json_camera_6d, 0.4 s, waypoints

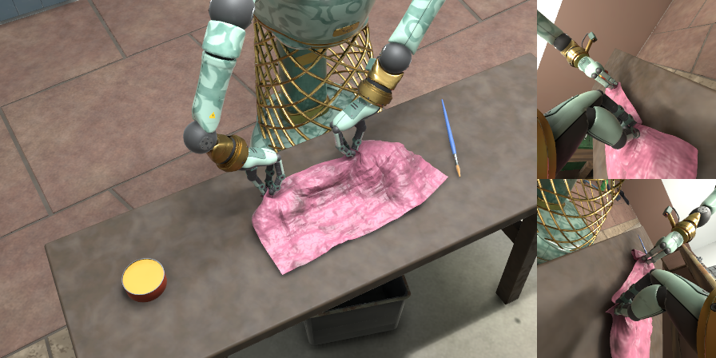R 0 16 1213, 18 74 64, 90 -39 20, 0, tips 12 31 105, 18 41 105, 3 41 106. L 154 -56 1244, 12 76 63, 90 -35 25, 0, tips 13 -26 103, 18 -37 104, 4 -35 104. Camera 1432, -7 -65 -76
{"right": {"position": [0.000, 0.016, 1.213], "rotation": [-0.405, -0.540, 0.738, 0.896, -0.393, 0.205], "gripper": 0.000, "thumb": [0.012, 0.031, 0.105], "index": [0.018, 0.041, 0.105], "middle": [0.003, 0.041, 0.106]}, "left": {"position": [0.154, -0.056, 1.244], "rotation": [-0.412, -0.544, 0.732, 0.904, -0.347, 0.250], "gripper": 0.000, "thumb": [0.013, -0.026, 0.103], "index": [0.018, -0.037, 0.104], "middle": [0.004, -0.035, 0.104]}}

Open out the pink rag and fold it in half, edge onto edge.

{"right": {"position": [-0.043, 0.049, 1.218], "rotation": [-0.405, -0.539, 0.738, 0.897, -0.391, 0.207], "gripper": 0.000, "thumb": [0.018, 0.069, 0.083], "index": [0.015, 0.017, 0.092], "middle": [0.004, 0.028, 0.098]}, "left": {"position": [0.113, -0.015, 1.259], "rotation": [-0.411, -0.542, 0.733, 0.904, -0.346, 0.251], "gripper": 0.000, "thumb": [0.017, -0.057, 0.088], "index": [0.014, -0.017, 0.090], "middle": [0.005, -0.026, 0.098]}}
